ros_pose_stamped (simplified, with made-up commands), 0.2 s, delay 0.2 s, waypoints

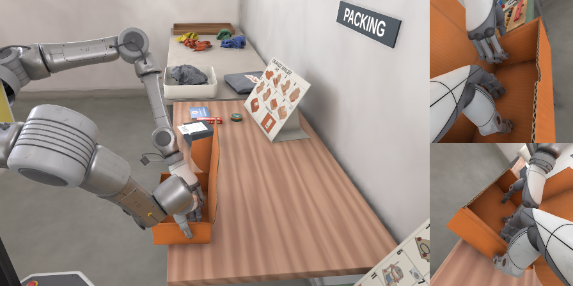R 629 -108 44, 21 -8 -97, 7 100 -7, 23, tips 15 30 131, 23 67 131, 7 70 132, -11 78 132. L 618 34 19, 6 3 -100, -58 81 -1, 55, tips 13 -16 134, 25 -87 135, 7 -87 135, -11 -88 131. Base. Camera 634 -820 756, 8 86 -51, 100 -8 1
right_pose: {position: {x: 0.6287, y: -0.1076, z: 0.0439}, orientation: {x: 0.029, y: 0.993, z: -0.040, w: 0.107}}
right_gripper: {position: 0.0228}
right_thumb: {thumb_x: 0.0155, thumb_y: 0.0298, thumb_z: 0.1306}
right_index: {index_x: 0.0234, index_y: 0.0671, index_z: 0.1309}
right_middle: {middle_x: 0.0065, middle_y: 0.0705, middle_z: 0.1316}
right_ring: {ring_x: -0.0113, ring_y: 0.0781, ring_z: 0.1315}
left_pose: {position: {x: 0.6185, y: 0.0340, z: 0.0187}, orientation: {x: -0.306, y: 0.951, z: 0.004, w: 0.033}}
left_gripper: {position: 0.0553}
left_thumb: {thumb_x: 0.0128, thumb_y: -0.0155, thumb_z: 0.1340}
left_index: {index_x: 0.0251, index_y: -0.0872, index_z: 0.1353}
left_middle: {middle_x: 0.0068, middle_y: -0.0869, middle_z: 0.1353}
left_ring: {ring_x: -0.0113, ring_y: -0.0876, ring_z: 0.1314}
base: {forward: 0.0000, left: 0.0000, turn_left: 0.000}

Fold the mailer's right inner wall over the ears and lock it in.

right_pose: {position: {x: 0.6313, y: -0.1079, z: 0.0285}, orientation: {x: 0.028, y: 0.993, z: -0.036, w: 0.107}}
right_gripper: {position: 0.0241}
right_thumb: {thumb_x: 0.0154, thumb_y: 0.0307, thumb_z: 0.1306}
right_index: {index_x: 0.0231, index_y: 0.0691, index_z: 0.1317}
right_middle: {middle_x: 0.0065, middle_y: 0.0718, middle_z: 0.1316}
right_ring: {ring_x: -0.0113, ring_y: 0.0794, ring_z: 0.1315}
left_pose: {position: {x: 0.6181, y: 0.0358, z: -0.0020}, orientation: {x: -0.306, y: 0.951, z: -0.001, w: 0.032}}
left_gripper: {position: 0.0404}
left_thumb: {thumb_x: 0.0148, thumb_y: -0.0306, thumb_z: 0.1330}
left_index: {index_x: 0.0254, index_y: -0.0850, index_z: 0.1359}
left_middle: {middle_x: 0.0068, middle_y: -0.0863, middle_z: 0.1353}
left_ring: {ring_x: -0.0113, ring_y: -0.0872, ring_z: 0.1313}
base: {forward: 0.0000, left: -0.0001, turn_left: 0.000}
